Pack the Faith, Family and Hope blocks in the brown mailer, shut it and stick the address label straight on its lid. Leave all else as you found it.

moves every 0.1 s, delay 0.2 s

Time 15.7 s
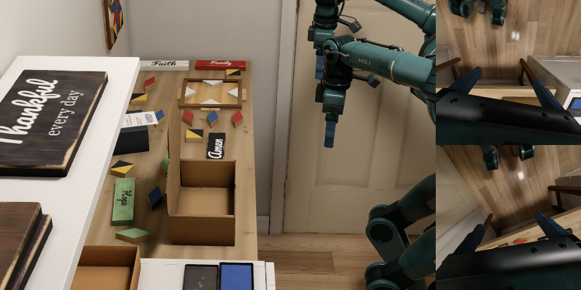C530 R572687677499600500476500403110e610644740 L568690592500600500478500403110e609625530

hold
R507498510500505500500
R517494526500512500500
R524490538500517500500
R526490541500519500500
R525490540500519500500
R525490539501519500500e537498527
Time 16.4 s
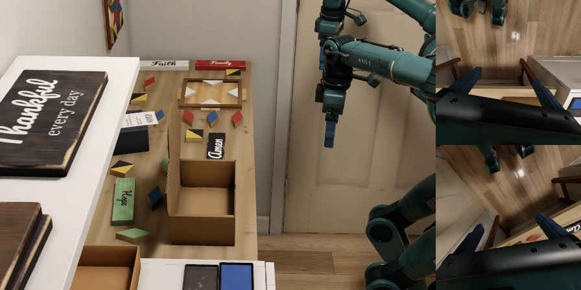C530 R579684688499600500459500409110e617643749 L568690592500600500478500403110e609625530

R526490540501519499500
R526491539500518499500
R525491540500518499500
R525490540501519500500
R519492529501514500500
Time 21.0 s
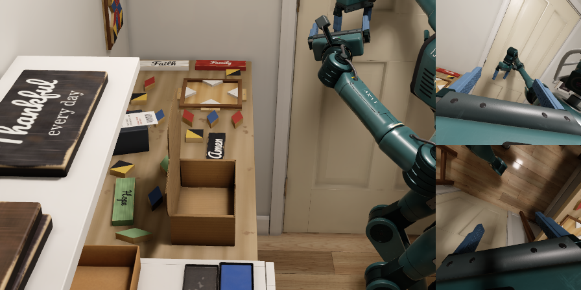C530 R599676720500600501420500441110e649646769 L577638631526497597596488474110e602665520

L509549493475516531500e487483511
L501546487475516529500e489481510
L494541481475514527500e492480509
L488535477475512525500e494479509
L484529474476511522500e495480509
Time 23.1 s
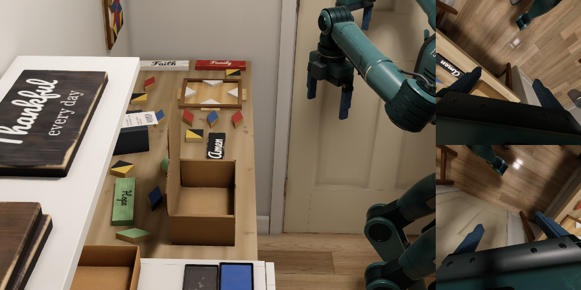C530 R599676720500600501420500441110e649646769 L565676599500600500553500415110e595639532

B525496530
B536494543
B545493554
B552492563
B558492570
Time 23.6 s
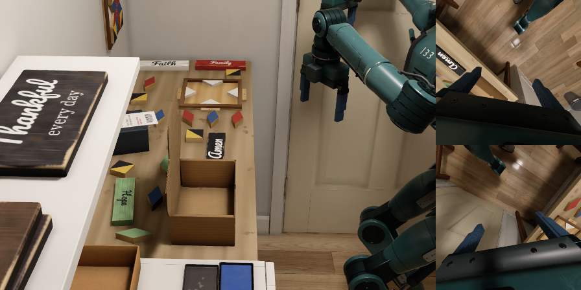C530 R580676717500600501426500433110e620646771 L558676593500600500561500421110e595639529

B563492575
B564492576
B564492577
B562492575
B557493569
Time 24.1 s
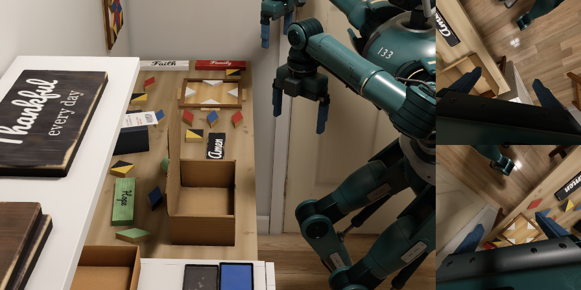C530 R536676702500600500444500417110e567646765 L544676577500600500578500438110e595639524

B552493563
R501499500500500501500 B545494554
B535495543
B525496531
B514497518
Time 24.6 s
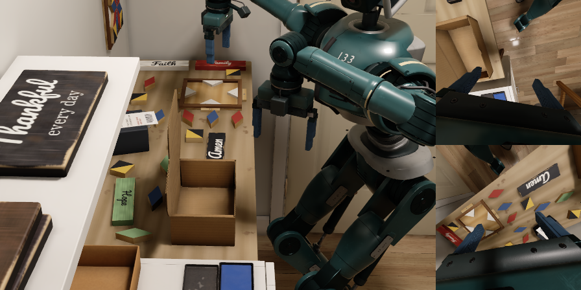C530 R495676676500600501466500406110e510646745 L535676557500600500591500459110e597639518

hold
hold
hold
hold
hold
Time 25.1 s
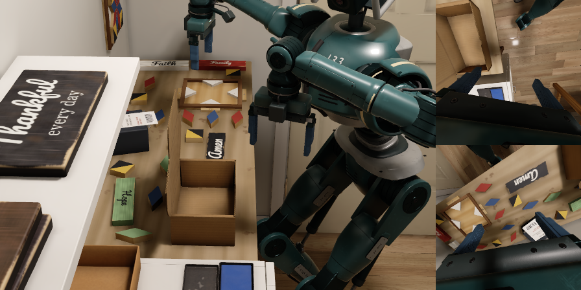C530 R487676668499600500472500404110e498646738 L534676552500600500593500465110e598639517

hold
hold
R502504513500508500460
R503508526500516501460
R504509532500520501460
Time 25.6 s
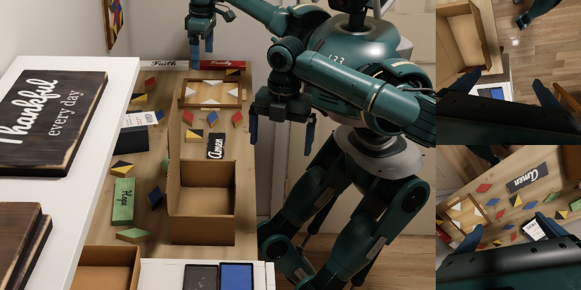C530 R487676669499600500471500404109e498646738 L534676552500600500593500464110e598639517

R504509531500520500468
R504509531500519500500
R504510532501519501500
R504510532501520501500
R504510531500520501500
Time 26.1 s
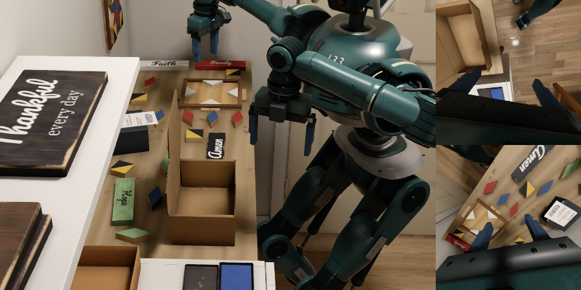C530 R489681685498600500439499420065e507653751 L534676552500600500593500464110e598639517

R504510531500519501500
R504510531500519500500
R503511532501519500500
R503511532501519501500
R503511531500520501500
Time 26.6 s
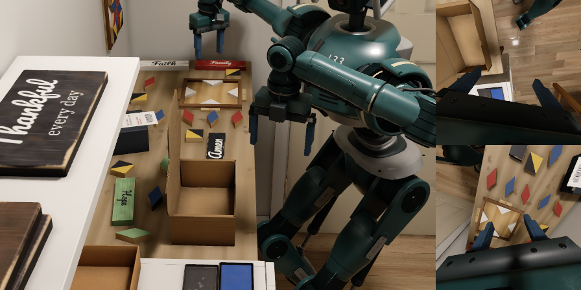C530 R491688704497600502413499451064e524664763 L534676552500600500593500464110e598639517

R504511531500520500500
R503511532500520500500e532509510
R503511531500519501500e533504508
R503511531501519501500e533500507
R503510531501519501500e532496505
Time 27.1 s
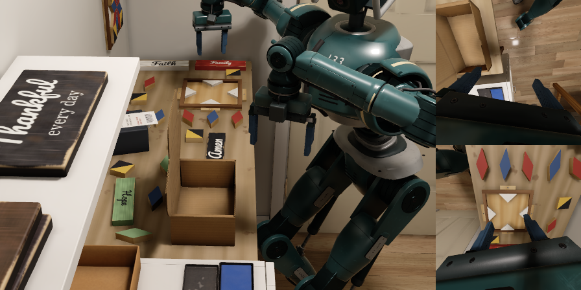C530 R493693719497600502402498482064e537670768 L534676552500600500593500464110e598639517

R503510531500520501500e534491504
R503511530500519501500e533487503
R502511531500519501500e531484500
R502510530500520500500e527480499
R503509530500520501500e525483498
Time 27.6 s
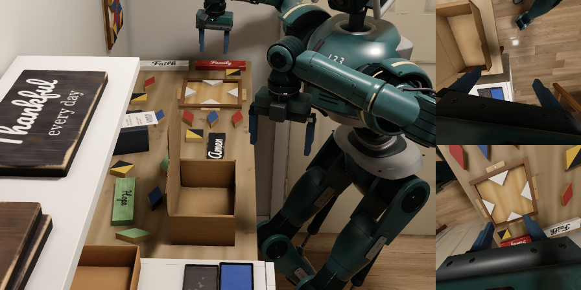C530 R494699736497600504402496517064e555667771 L534676552500600500593500464110e598639517

R503508529500519501500e521491498
R502508529500519501500
R502509528501519500500
R503508527501519500500
R503507527500520501500
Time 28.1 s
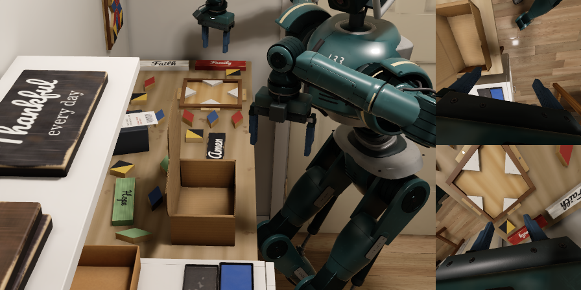C530 R495704752497600504414496552064e567660771 L534676552500600500593500465110e598639517

R503507526500520501500
R502507524500520501500
R502506523501519501500e504501499
R502506522501519501500e503502499
R502506520500519501500e501503500
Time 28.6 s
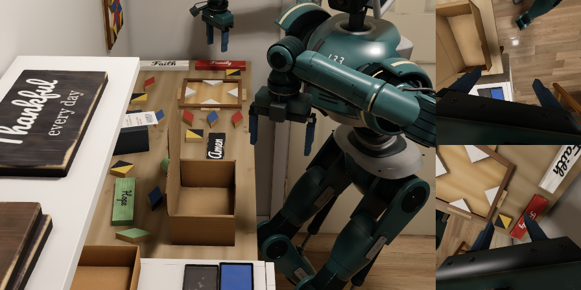C530 R497708766498600505439495579064e572659770 L534676552500600500593500464110e598639517

R502506518500520500500
R502506517500520500500
R502507515500519501500
R501506512500519501500
R501507509500519501500
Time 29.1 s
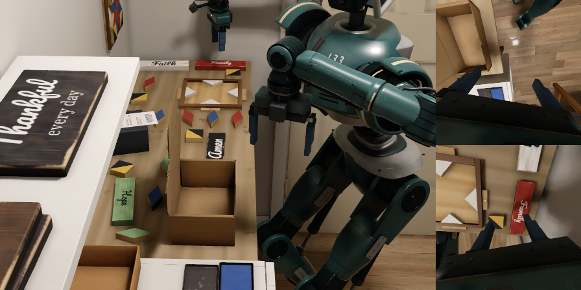C530 R498711776500600506471494596064e573660770 L534676552500600500593500464110e598638517

R501509506501518500500e500502500
R501511505501516500500e501503500
R500508502500510500500e501502500
Re501500500
R500500500
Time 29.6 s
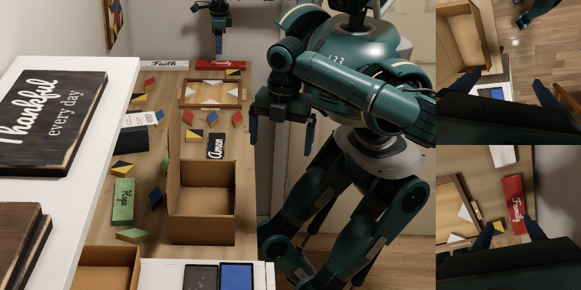C530 R498716780500600506503494600064e573660770 L534676552500600500593500465110e598639517

hold
R500503502
R501515510500499500500
R502528518500498500500
R501535516e498508501
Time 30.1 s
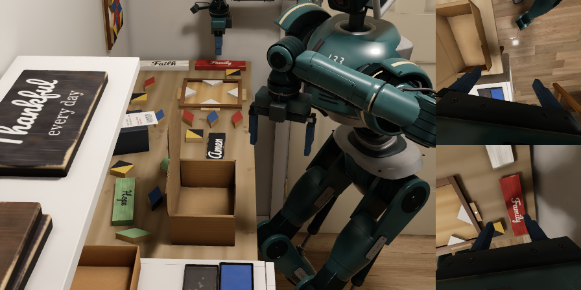C530 R498719782500600506503494600064e572660770 L534676552500600500593500464110e598639517

R500535509500499501500e498510501
R500529504
R500521502
R500510500
R500503500
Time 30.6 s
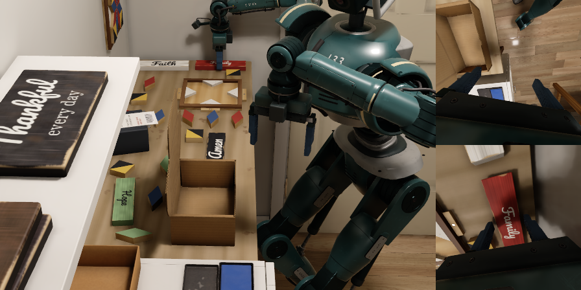C530 R499734787500600506501494600064e571663770 L534676552500600500593500464110e598639517

hold
hold
R500500500500500500460
R500500500500500500460
R500500500500500500460
R500500500500500500460
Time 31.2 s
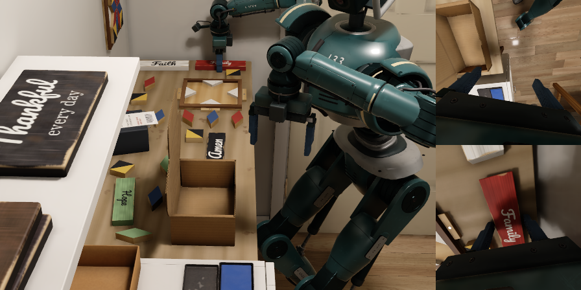C530 R499736787500600506501494600057e571664770 L534676552500600500593500464110e598639517

R500500500500500500490
R500500500500500500490
R500500500500500500490
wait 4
R499483495
R498466487
R495461473500497499500e503493499
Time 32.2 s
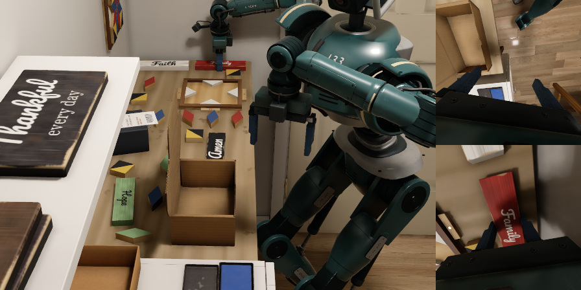C530 R499735787500600506501494600050e571664770 L534676552500600500593500464110e598639517

R491466461500493499500e498497500
R489473453500489499500e492498501
R490479449499486499500e488498502
R491485446499485499500e485501503
R492490445499484500500e480502502
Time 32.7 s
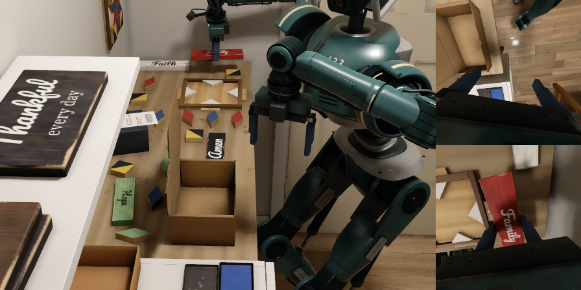C530 R495717768500600506489494599050e571661770 L534676552500600500593500464110e598640517

R491492444499483500500e475501502
R491493444499483499500e469503502
R491494444499482499500e464504501
R491495445499481499500
R491494444499481499500
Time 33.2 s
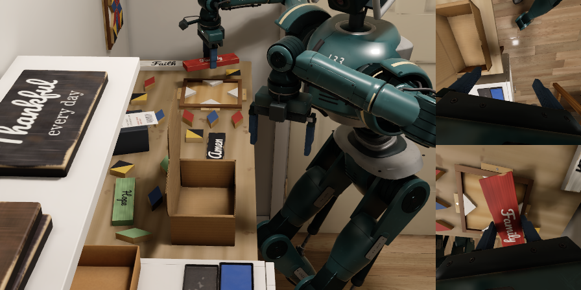C530 R490712739499600505460495591050e559661771 L534676552500600500593500464110e598639517

R491494444499481499500
R492495444499481499500
R494496444498481499500
R496495444498480500500
R498495444499481500500
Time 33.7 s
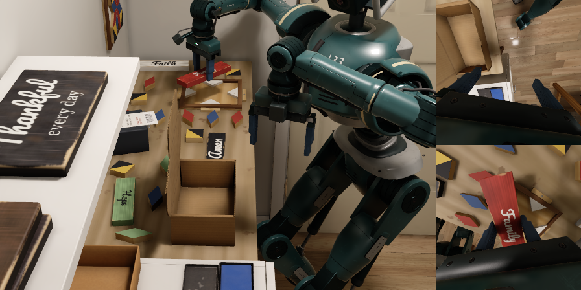C530 R486709705499600503428497569050e528664765 L534676552500600500593500464110e598639517

R500496443499481499500e447505467
R501496443499481499500e450503462
R503496444499482500500e454501458
R505497444499482500500e458501454
R506497443499482499500
